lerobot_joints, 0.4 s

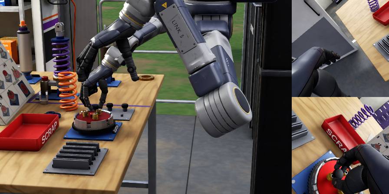R joints 45 74 -105 110 38 -60 59, 463 -90 104, -1 -1 -100, 94 35 -1, 17, tips 15 30 124, 24 61 126, 5 62 125, -10 43 56, -22 42 51. L joints -85 -66 143 127 86 -111 15, 305 369 328, 0 0 -100, -100 0 0, 96, tips 15 12 123, 21 -106 124, 4 -106 125, -13 -107 122, -28 -104 102. Torso joints 565. Base. Camera 61 1433 603, 14 -95 -29, -99 -15 -1
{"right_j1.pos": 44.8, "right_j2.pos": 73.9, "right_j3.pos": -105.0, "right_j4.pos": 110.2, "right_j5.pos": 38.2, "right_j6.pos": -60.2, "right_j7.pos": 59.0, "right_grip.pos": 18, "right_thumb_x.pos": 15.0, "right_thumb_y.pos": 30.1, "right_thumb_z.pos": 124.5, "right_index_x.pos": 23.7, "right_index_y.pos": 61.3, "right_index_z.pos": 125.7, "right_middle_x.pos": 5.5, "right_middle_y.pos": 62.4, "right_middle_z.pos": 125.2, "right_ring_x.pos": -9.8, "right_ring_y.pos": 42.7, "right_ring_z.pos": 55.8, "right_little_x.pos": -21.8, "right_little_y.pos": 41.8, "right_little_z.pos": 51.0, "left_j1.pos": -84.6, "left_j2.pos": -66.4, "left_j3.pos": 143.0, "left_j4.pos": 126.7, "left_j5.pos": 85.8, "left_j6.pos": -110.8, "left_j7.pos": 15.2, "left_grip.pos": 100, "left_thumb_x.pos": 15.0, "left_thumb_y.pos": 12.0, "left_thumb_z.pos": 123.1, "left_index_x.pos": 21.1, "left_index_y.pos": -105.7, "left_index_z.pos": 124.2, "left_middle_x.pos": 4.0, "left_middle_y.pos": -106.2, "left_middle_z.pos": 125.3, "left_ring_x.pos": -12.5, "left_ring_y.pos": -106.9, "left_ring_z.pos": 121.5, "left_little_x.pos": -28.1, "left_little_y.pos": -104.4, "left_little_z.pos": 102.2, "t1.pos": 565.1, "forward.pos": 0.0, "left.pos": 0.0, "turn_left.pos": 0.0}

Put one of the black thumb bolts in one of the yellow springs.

{"right_j1.pos": 44.7, "right_j2.pos": 73.0, "right_j3.pos": -105.6, "right_j4.pos": 109.8, "right_j5.pos": 37.2, "right_j6.pos": -59.8, "right_j7.pos": 59.2, "right_grip.pos": 2, "right_thumb_x.pos": 17.0, "right_thumb_y.pos": 45.0, "right_thumb_z.pos": 120.4, "right_index_x.pos": 22.7, "right_index_y.pos": 52.6, "right_index_z.pos": 122.8, "right_middle_x.pos": 5.4, "right_middle_y.pos": 56.8, "right_middle_z.pos": 123.2, "right_ring_x.pos": -9.9, "right_ring_y.pos": 42.9, "right_ring_z.pos": 55.5, "right_little_x.pos": -21.5, "right_little_y.pos": 41.8, "right_little_z.pos": 51.0, "left_j1.pos": -84.6, "left_j2.pos": -66.4, "left_j3.pos": 143.0, "left_j4.pos": 126.7, "left_j5.pos": 85.8, "left_j6.pos": -110.8, "left_j7.pos": 15.2, "left_grip.pos": 100, "left_thumb_x.pos": 15.0, "left_thumb_y.pos": 12.0, "left_thumb_z.pos": 123.1, "left_index_x.pos": 21.1, "left_index_y.pos": -105.7, "left_index_z.pos": 124.2, "left_middle_x.pos": 4.0, "left_middle_y.pos": -106.2, "left_middle_z.pos": 125.3, "left_ring_x.pos": -12.5, "left_ring_y.pos": -106.9, "left_ring_z.pos": 121.5, "left_little_x.pos": -28.1, "left_little_y.pos": -104.4, "left_little_z.pos": 102.2, "t1.pos": 565.1, "forward.pos": 0.0, "left.pos": 0.0, "turn_left.pos": 0.0}
